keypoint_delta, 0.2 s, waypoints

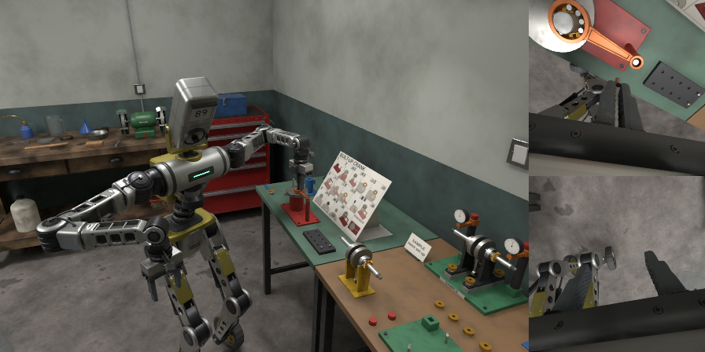R -308 718 843, 0 100 0, -69 0 -73, 70. L 152 664 1456, 1 100 -1, 57 -1 -82, 6. Base. Camera 850, -1 39 92, 100 2 0

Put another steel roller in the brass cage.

R500501500 L484489572497499504501499497 B500500500
